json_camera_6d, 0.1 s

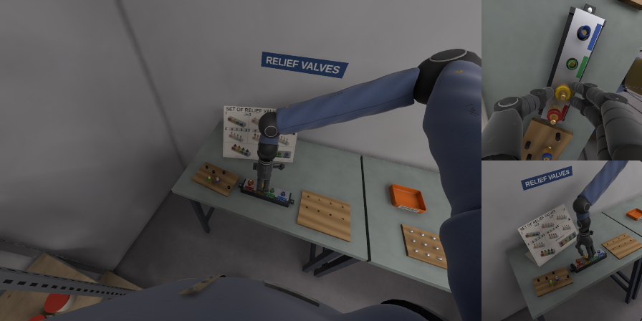R 104 115 878, 0 64 77, -9 77 -63, 29, tips 0 -26 176, 15 25 179, -15 25 178. Base. Camera 828, 0 -64 -77
{"arm": {"position": [0.104, 0.115, 0.878], "rotation": [0.996, 0.067, -0.059, -0.089, 0.769, -0.633], "gripper": 0.029, "thumb": [0.000, -0.026, 0.176], "index": [0.015, 0.025, 0.179], "middle": [-0.015, 0.025, 0.178]}, "base": [0.000, 0.000, 0.000]}

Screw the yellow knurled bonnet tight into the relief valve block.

{"arm": {"position": [0.103, 0.116, 0.879], "rotation": [0.941, -0.264, 0.213, 0.339, 0.725, -0.599], "gripper": 0.029, "thumb": [0.000, -0.026, 0.176], "index": [0.015, 0.025, 0.179], "middle": [-0.015, 0.026, 0.178]}, "base": [0.000, 0.000, 0.000]}
